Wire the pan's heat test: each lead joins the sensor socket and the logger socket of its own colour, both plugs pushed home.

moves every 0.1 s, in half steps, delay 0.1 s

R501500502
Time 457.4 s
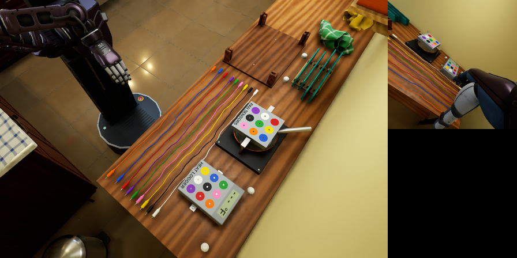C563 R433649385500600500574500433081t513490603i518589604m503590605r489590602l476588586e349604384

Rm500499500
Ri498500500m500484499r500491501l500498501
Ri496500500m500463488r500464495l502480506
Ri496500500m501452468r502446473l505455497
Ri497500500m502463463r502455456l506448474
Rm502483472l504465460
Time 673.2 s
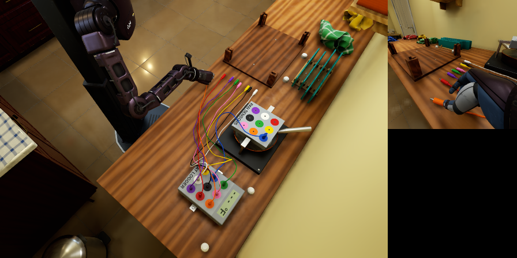C563 R515723444519576562596500471008t513525604i513554605m506536562r492533556l482533550e439686373

hold
hold
hold
R500500503
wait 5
R501502501
hold
hold
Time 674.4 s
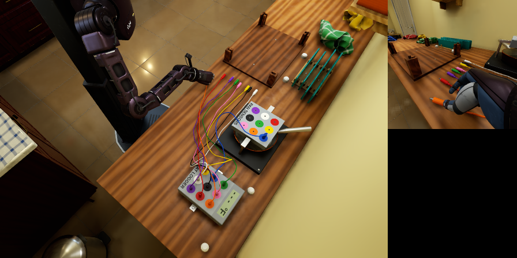C563 R515724444519576562596500471008t513525604i513554605m506536562r492533556l482533550e439686373

hold
R503508511
R505518521
R506522525
R508522524
R506524520
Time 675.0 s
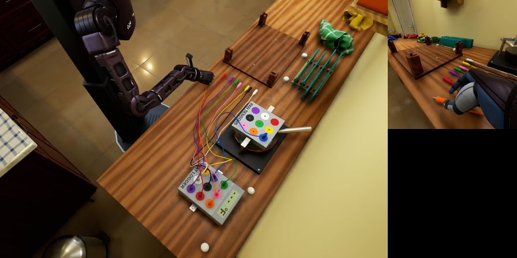C563 R516727448519576562596500471008t513525604i513554605m506536562r492533556l482533550e440689378

R503526514
R502524507
R500518503
hold
R499506501
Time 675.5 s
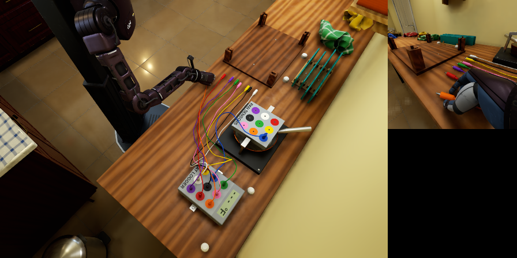C563 R517732450519576562596500471008t513525604i513554605m506536562r492533556l482533550e440690381

Rt499504500i500497500
hold
hold
Rt499504500i501496500
Rt499504500i501496500
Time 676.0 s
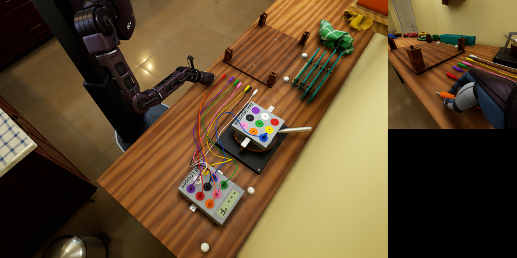C563 R517732450519576562596499471004t514528605i513552605m506536562r492533556l482533550e440690382

Rt499504500i501496500
Rt499503499i500497499
Rt499508497i501492497m500500498r500500498l500501498
Rt500513495i502487495m500500497l501500498
Rr500500497
R500502503t500513495m500500497l501500498
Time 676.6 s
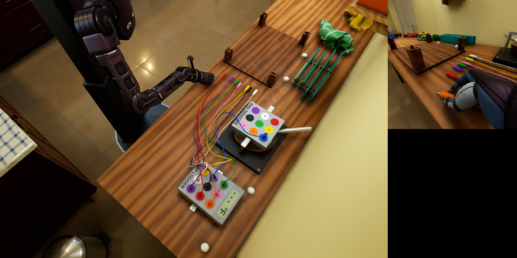C563 R517733450519576562596500471001t514530604i514550605m506536560r492534554l482533548e440690382

R501494501i501488496m500500497r500500498
R501484501r500500498l500500498
R500470500t500508497i501491497m500500497r500500498l500500498e511490486
R499462501t500504499i501494498r500500498
R499474501m500500498r500501498l500501498
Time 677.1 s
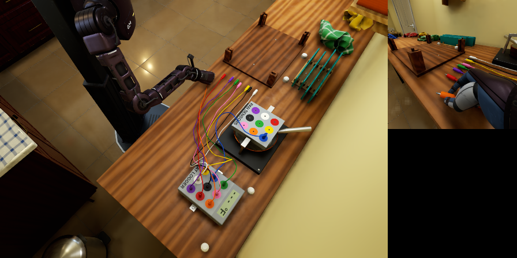C563 R517728450519577562596500471001t513530604i513550605m506537556r492533551l482533546e441689379

Rm500501499l500501499
Rt501507499i501495499
hold
R500496500
R505480489499500501500
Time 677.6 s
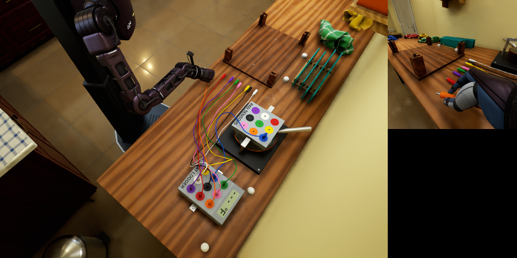C563 R517726450519576562596500471002t513529605i513551606m506537555r492534549l482534545e441689379

R511460477493498502500
R515444467483494500500
R518438459473490499500
R520438453467488499500
R525438449466488498500
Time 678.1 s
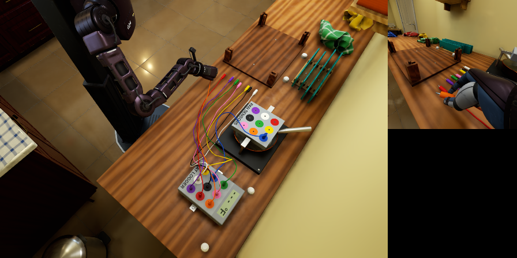C563 R520714441516585551597496476002t514530605i514551606m506537555r492534549l482534545e449680370

R526442444463488498500e542440462
R526446439463488498500
R526450436463488498500
R526454436462486499500
R526460436462486499500
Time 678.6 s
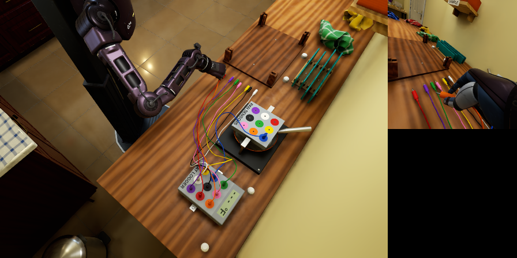C563 R527700424514597522599488490002t514530605i514551606m506537555r492534549l482534545e458665361

R527464432463488498500
R527468429463488498500
R527470429463488498500
R527474429465488499500
R528476427463488498500t502506498i501493498r499501500
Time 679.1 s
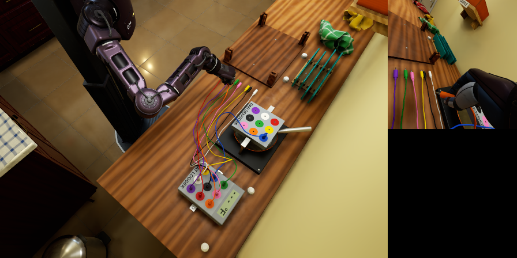C563 R535691404514598490599486506002t514530605i514551606m506537555r492534549l482534545e460654356

R530478426463488498500e501462482
R527478426463488498500t502508497i501492497r500501499
R528480427463488498500t500506498i500494498
R530482426463488498500
R530486426463488498500
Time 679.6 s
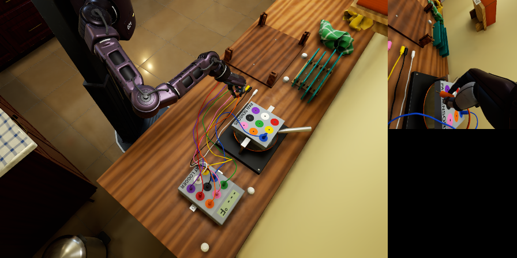C563 R543686382518590460597490521002t515529605i513550605m506537555r492535549l482534545e460646352

R533488426463488498500t500508498i501493498
R533496429463488498500t500509497i501491497m500500499l500501499
R533502432466488498500t501511496i502490496r499501499
R529514441472490498500t501512496i502489496m500500498
R526522450479492499500t501513495i502488495r500501499l500500499
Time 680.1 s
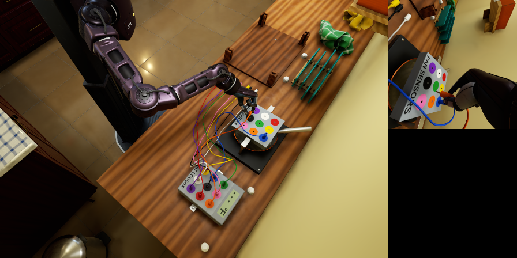C563 R552684362525572436594497534002t515530604i513550605m506538554r491536548l482535544e460644352

R519526463487496499500i502488496r500500499
R511526477t500513495
R503516491t500511497i502490497
Rt500506498i501493498
R499498501t499504498i500494498m500500501r500500501l500500501
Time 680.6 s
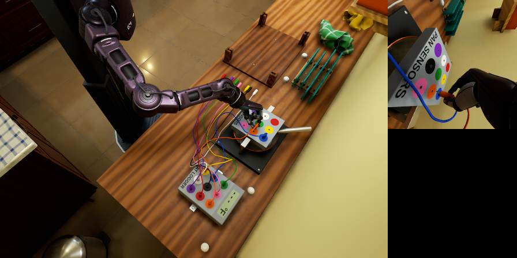C563 R556690354527567431593500537001t515530604i514550605m506537553r491536547l482535543e461646353

hold
Rt500506498i501495498m500500502
Rr500499501
hold
hold
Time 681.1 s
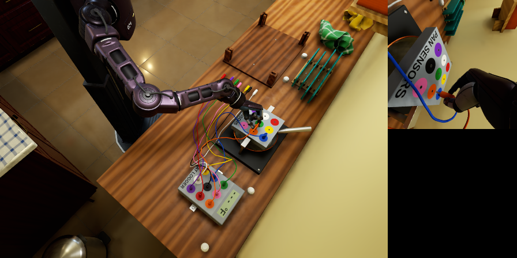C563 R556690354527567431593500536002t514529604i513551605m506537555r491535549l481535544e461646353

hold
hold
R497496503
hold
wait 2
R499502504493500502500
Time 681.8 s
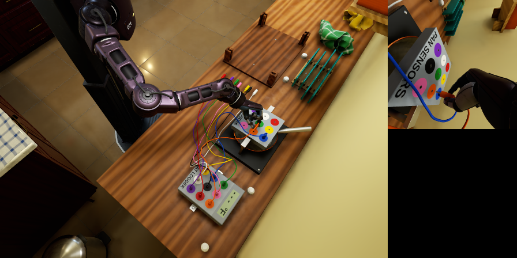C563 R556690354527567431593500536002t514529604i514551605m506537555r492535549l481535544e461646353

R497508506489498503500
R497508506492498503500
R497506503496500501500
R499506501
R499506501
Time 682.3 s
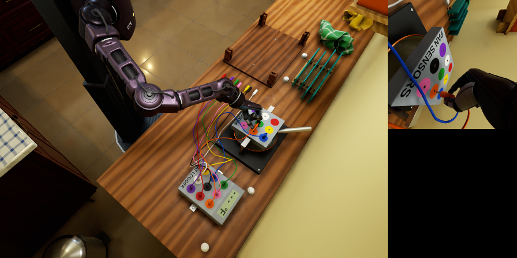C563 R556692354526564427593503537002t514529604i514551605m506537555r492535549l481535544e462647354

R497506503
R497506503
R499504504
R500502503
R499500501
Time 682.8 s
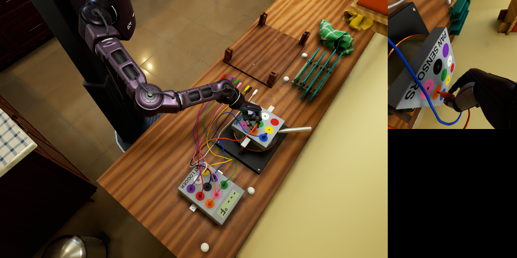C563 R556693354527564428593503537002t514530604i514551605m506537555r492535549l481535544e462648354

hold
hold
R499502501
R499506501t501509497i501491497
R497508503t501510497i501490497m500500499r500501499e500498500
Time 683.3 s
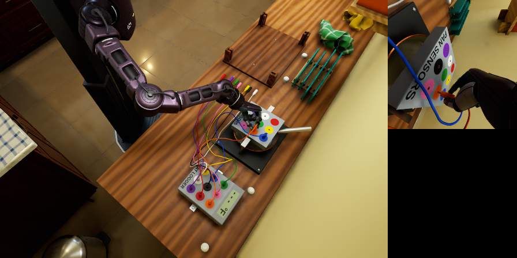C563 R556694354527564427593503537002t514530604i513551605m506537555r492535549l481535544e462648355

R497510503t502512496i502487496l501500499e500498500
R499508501t502514495i502485495m500500498
R499508501t502516494i503483494r500501499
Rt503519492i504481492
Rt503521491i504480491
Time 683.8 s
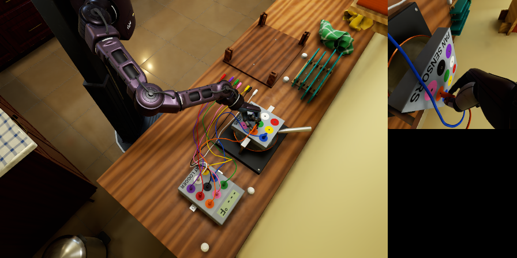C563 R556695354527563427593503537001t514530604i513550605m506537553r492536548l482535543e462648355

Rt503522490i504479490
Rt503522491
hold
hold
R499498501
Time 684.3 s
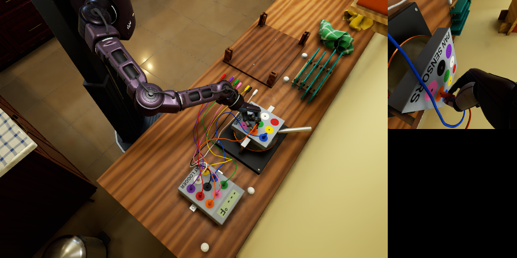C563 R556695354527563427593503537000t514531604i514550605m506537553r492536547l482535543e462648355

R499494501t503516493i503483493
R499494501t501506498i501494498
Rt499499500i499501500
Rt498497500i497503500
Rt499495500i499505500
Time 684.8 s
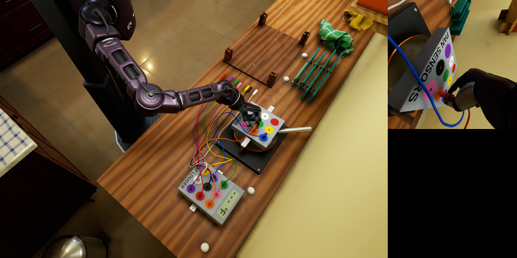C563 R556695354526564428593503537003t515529604i514552605m506537553r492536547l482535543e462648355

Rt498492500i499506500m500499504r500498503l500500502
Rt499494500m500500505r500499503l500499503
Ri499502500m499500506r500499504l500498505
R500498500m499500505l500499503
R500494489501500499500m500500502l500500503
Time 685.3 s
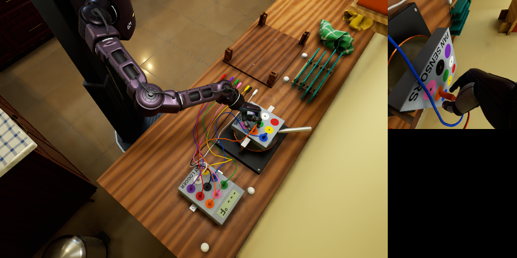C563 R556694354526564428593503537013t513522604i513558605m505537559r492535551l482533547e462648355

R502488477503500497500m500500502r500500502l500500501
R499490469501500496500m500500502l500500501
R497494472501500496500l500500501
R494504483m500500502r500500502
R496512493
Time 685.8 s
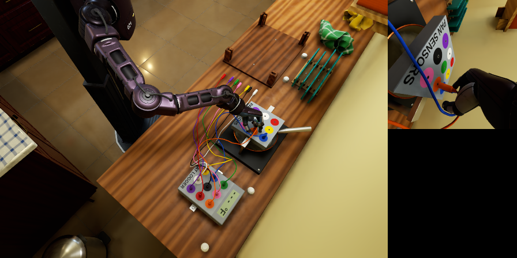C563 R556693348528564429593500537013t513522604i513557605m505537561r492535554l482533549e460647353

R497518500m500500502l501500501
R500520503r500499501
R500524506
R500528508
R500528506m499500503
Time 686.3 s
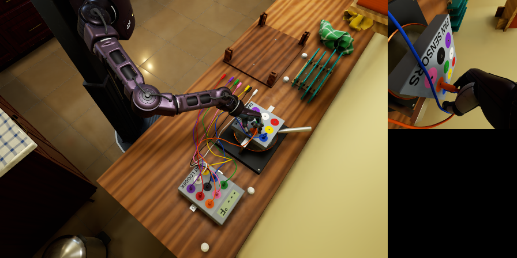C563 R556696349529564429593499537013t513522604i513557605m506537561r492534555l482533550e460649354

R500524503
R499524501m499500504
hold
Rm500500505
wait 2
R500510500m500500505
R500496503
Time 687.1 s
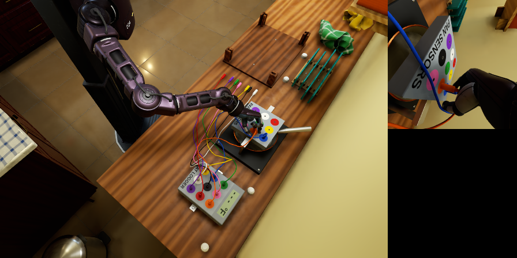C563 R556696349529564429593499537013t513522604i513557605m505536561r492534555l482533550e460649354

R505480515501500501500m500500504
R505468532506504500500
R499464547516508498500m500500502
R492470554524512498500m500500499
R497480558531514497500e509494506
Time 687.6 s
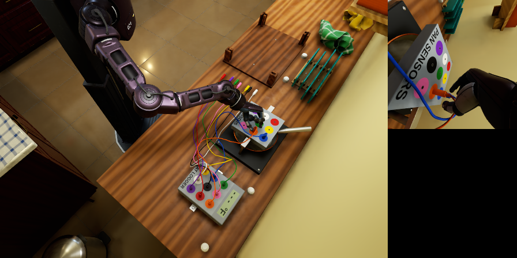C563 R556690356526570434594496533012t513522604i513557605m505536566r492534555l482533550e461647354

R505490561534516497500i500499500m500501497e517498514
R512496562534518497500t500504499i501495499m500500497
R517498561534518497500t499502500i500497500m500500498
R517502561535516495500t500504499i501496499m500500499
R515506559535516495500t501508498i501492498m500500498r500500498l500500498
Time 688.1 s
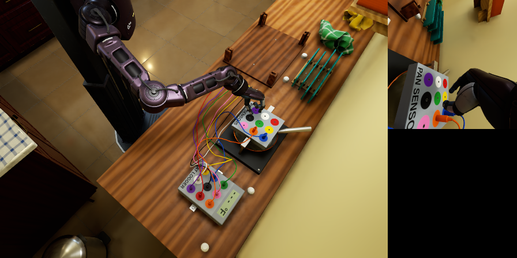C563 R559689372520587454598485515009t513524604i513554605m505536562r492534555l482533550e467649359

R510512559534516497500t500500501i500499500m500501500r500499500l500499500
R504514559532516495500t500503499i500496499m500500499r500500499l500500499
R498518559534516494500t499495501i499505501m500500501r500500501l500500501
R495522557535518495500t499497501i499504501l500500501
R490526554534516497500
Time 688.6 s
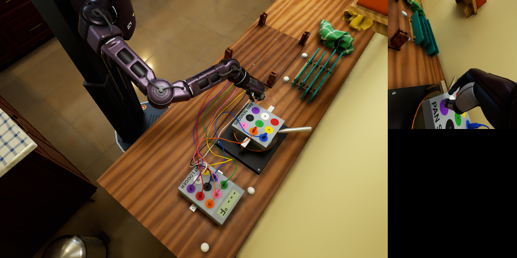C563 R561693388519596481598479495005t513526603i513551604m505536562r492534555l482533549e470655366

R487526554534516497500t500499501
R484528554534516497500e492528511
R483528553532516495500
R480530553535516495500
R478532551535518495500
